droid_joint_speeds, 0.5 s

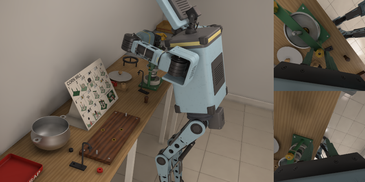R joints 99 92 -80 137 90 -90 94, 299 -393 180, 0 0 -100, -76 -65 0, 42. L joints 115 -5 -98 95 -84 81 142, 348 -112 170, 0 -1 -100, -67 74 -1, 37. Torso joints 468. Base. Camera -445 1727 1020, 38 -80 -47, -87 -48 10

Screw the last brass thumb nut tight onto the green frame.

[0.00, 0.00, 0.00, 0.00, 0.00, 0.00, 0.00, 0.61, 0.02, 0.00, -0.01, 0.01, 0.01, -0.02, 0.64, 0.66, 0.000, 0.000, 0.000, 0.000]
